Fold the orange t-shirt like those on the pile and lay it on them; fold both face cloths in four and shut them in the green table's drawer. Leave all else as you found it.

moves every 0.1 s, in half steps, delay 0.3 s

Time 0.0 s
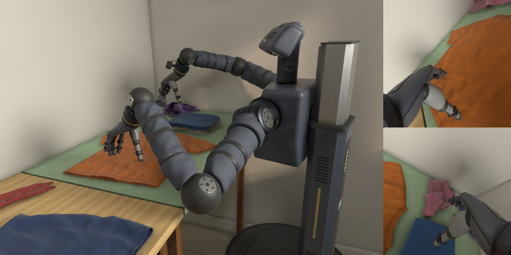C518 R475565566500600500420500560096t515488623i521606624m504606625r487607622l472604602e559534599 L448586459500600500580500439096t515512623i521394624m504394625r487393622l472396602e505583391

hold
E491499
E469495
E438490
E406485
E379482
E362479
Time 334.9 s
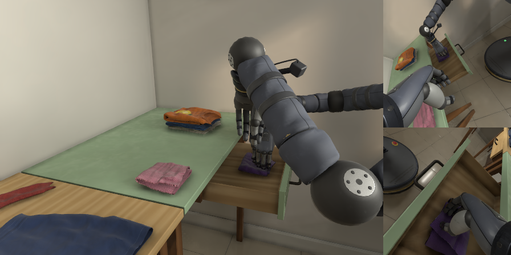C518 R573618499510596526463528411024t515527625i521566625m505566625r488567622l473569609e650566531 L540559411495599484467483407030t515476625i521431625m504431625r488430621l472429610e558554341

R504504520
R504504520r499499500
R503504518
R503506512i501501500
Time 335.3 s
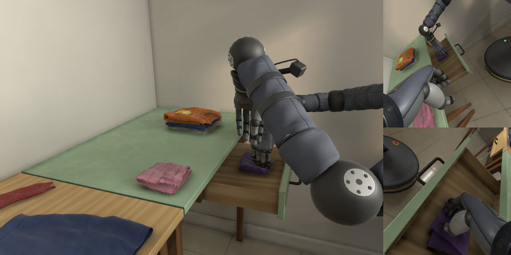C518 R574618502510596526464528411024t515527625i521566625m504566625r488568622l473569609e651566531 L540559411495599484467483407030t515476625i521431625m504431625r488430621l472429610e558554341

Rr500500499
R502504504
hold
hold
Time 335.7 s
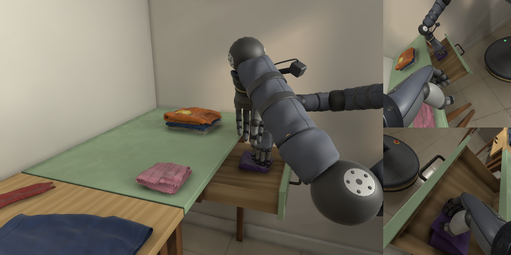C518 R574618505510596526464528411024t515527625i522566625m504566625r487567621l473569609e652566532 L540559411495599484467483407030t515476625i521431625m504431625r488430621l472429610e558554341

R501500502i500501500m500501500
R501496502
R500496506
R500498511
R499500513i499501501
R499502513
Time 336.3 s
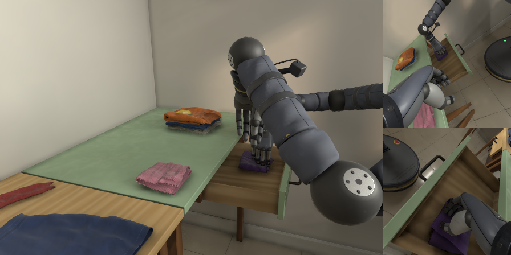C518 R574617505510596526464528411024t515527625i522567625m504567625r487567621l473569609e652565532 L540559412495599484467483407030t515476625i521431625m504431625r488430621l472429610e558554341

R499502513
R501500513
R499500513i500499500
R499502513m501500501
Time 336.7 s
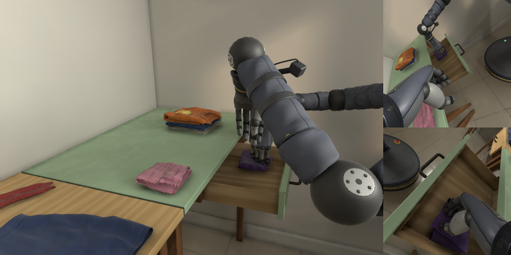C518 R574617508510596526464528411025t515527625i521567626m504567625r487567621l473569609e652565532 L540559412495599484467483407030t515476625i521431625m504431625r488430621l472429610e558554341

hold
Ri500500499
Rm500499500
hold
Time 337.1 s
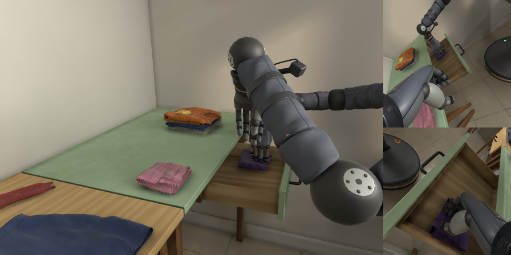C518 R574617510510596526464528411025t515527625i521567626m504567626r487567621l473569609e652565532 L540559412495599484467483407030t515476625i521431625m504431625r488430621l472429610e558554341

hold
R498502494
R496502486m499499499
R495500483i501500500
R495500483
R495502483i501500501
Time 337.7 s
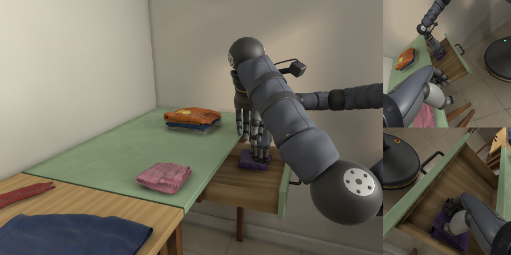C518 R574617510510596526463528411024t515527625i521566625m504566626r487567621l473569609e652565532 L540559412495599484467483407030t515476625i521431625m504431625r488430621l472429610e558554341

R496502484
R496502484i500501501m500502501
R496500484
R498500490m500503501
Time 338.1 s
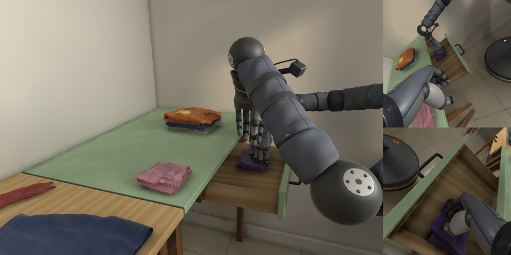C518 R573617506510596526463528411023t515527625i522566625m504565625r487567621l473569609e650566531 L540559412495599484467483407030t515476625i521431625m504431625r488430621l472429610e558554341

hold
Ri499502500
Rm501503501
R500500500
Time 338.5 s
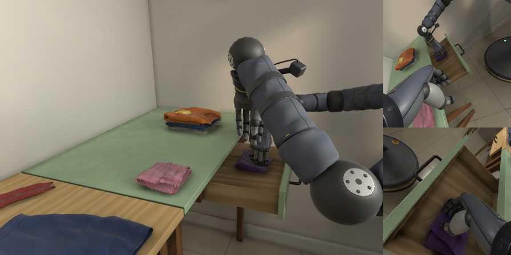C518 R572617503510596526463528411024t515527625i521566626m504566625r487567621l473569609e649566531 L540559412495599484467483407030t515476625i521431625m504431625r488430621l472429610e558554341

R500490500
R499478498
R499472498
R499470498i500499500m499499500e495480504
R499470498
R500474500
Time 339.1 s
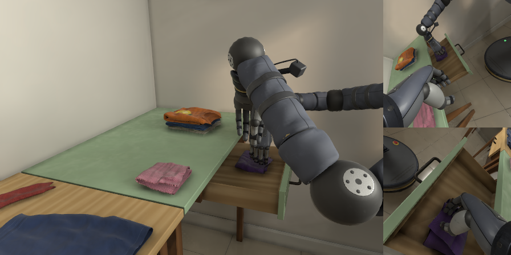C518 R572614503510596526464528411025t515527625i520567626m505568626r487567621l473569609e649565531 L540559412495599484467483407030t515476625i521431625m504431625r488430621l472429610e558554341

R500484500
hold
hold
R492502486
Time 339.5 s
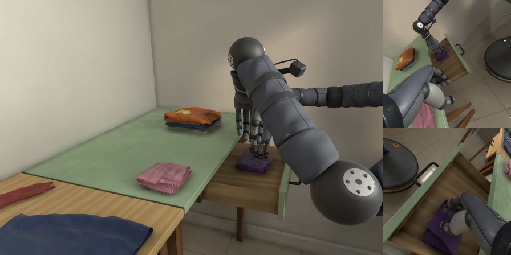C518 R572608503510596526463528411024t515527625i520566626m504567626r487567621l473569609e648562531 L540559412495599484467483407030t515476625i521431625m504431625r488430621l472429610e558554341

R484504472502500499500
R482506467504500498500
R482506468504500498500
R482504468
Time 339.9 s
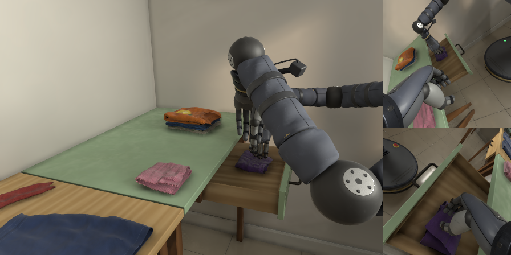C518 R571608501510596526464528411024t515527625i520566626m504567626r487567621l473569609e648562531 L540559412495599484467483407030t515476625i521431625m504431625r488430621l472429610e558554341

R482506468502500499500
R485512476
R489518483
R490522487
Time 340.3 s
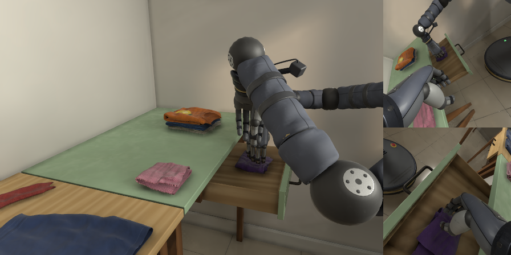C518 R567610494512595528464530412024t515527625i520566626m504567626r487567621l473569609e642563528 L540559412495599484467483407030t515476625i521431625m504431625r488430621l472429610e558554341

R491524489
R497524497
R500520504
R502510506
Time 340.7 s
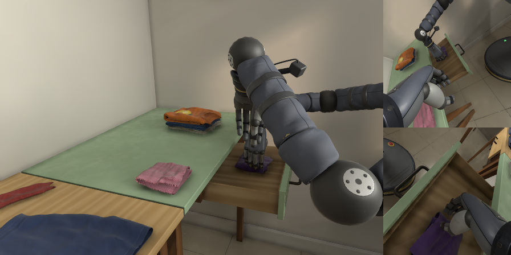C518 R564614490512595529464531412024t515527625i520566626m504567626r487567621l473569609e638564525 L540559412495599484467483407030t515476625i521431625m504431625r488430621l472429610e558554341

hold
R500500500
hold
hold
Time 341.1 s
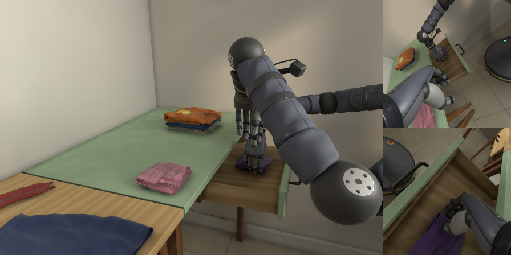C518 R564617491512595529464531412024t515527625i520566626m504567626r487567621l473569609e638566524 L540559412495599484467483407030t515476625i521431625m504431625r488430621l472429610e558554341

R500500506
R503498512
R503498516
R503498516
R503500516
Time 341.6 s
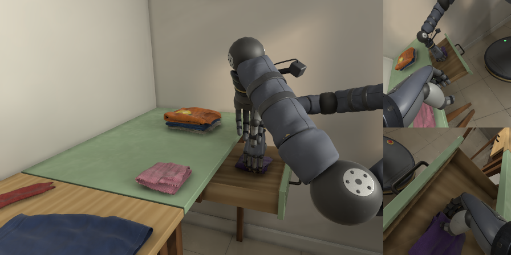C518 R564617491512595529464531412024t515527625i520566626m504567626r487567621l473569609e638566524 L540559412495599484467483407030t515476625i521431625m504431625r488430621l472429610e558554341

R503500516
R502498514
R501498513
R503498512
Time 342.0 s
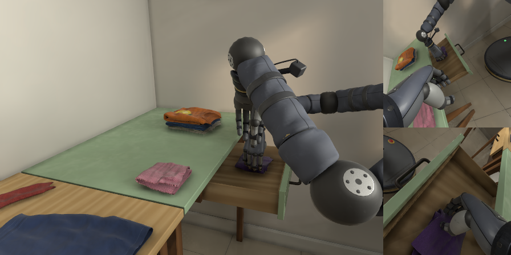C518 R564617495512595529464531412024t515527625i520566626m504567626r487567621l473569609e640566525 L540559412495599484467483407030t515476625i521431625m504431625r488430621l472429610e558554341

R503498512
R502498510
R501498513
R501498513
